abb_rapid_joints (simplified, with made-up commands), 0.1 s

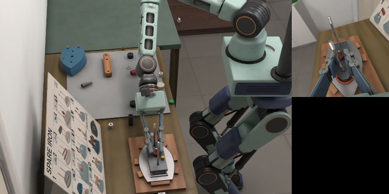R joints 32 78 64 120 -14 10 -84, 374 383 848, -11 86 -50, 99 13 0, 20. Torso joints 320. Base. Camera 419 1418 1988, -1 -75 -66, -100 1 1
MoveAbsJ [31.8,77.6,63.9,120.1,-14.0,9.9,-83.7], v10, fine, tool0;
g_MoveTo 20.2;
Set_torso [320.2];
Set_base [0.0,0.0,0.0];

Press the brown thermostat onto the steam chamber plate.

MoveAbsJ [31.7,77.9,63.8,120.0,-14.1,9.8,-83.8], v20, fine, tool0;
g_MoveTo 35.5;
Set_base [-0.1,0.0,0.0];
